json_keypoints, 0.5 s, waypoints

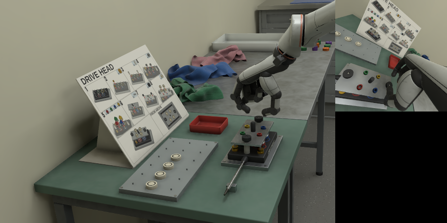R 380 -410 90, 0 0 -100, 85 -53 0, 22, tips 22 36 155, 24 96 156, 9 63 96, -14 58 85, -31 57 77. Base. Camera 444 875 599, 15 -93 -35, -99 -12 -9
{"arm": {"points": [379.9, -410.0, 210.2, 362.6, -399.1, 90.1, 398.0, -421.4, 90.3], "thumb": [21.7, 36.2, 155.1], "index": [23.9, 96.1, 156.2], "middle": [9.0, 62.6, 95.7], "ring": [-14.1, 57.8, 85.3], "little": [-30.8, 56.9, 77.1]}, "base": [0.0, 0.0, 0.000]}

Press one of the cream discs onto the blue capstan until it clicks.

{"arm": {"points": [462.9, -365.7, 209.8, 445.7, -354.2, 89.8, 479.7, -377.3, 89.8], "thumb": [23.7, 36.6, 154.7], "index": [23.4, 96.9, 156.0], "middle": [9.0, 61.8, 104.6], "ring": [-14.0, 57.7, 91.5], "little": [-29.6, 54.5, 82.3]}, "base": [-0.2, 0.0, 0.000]}
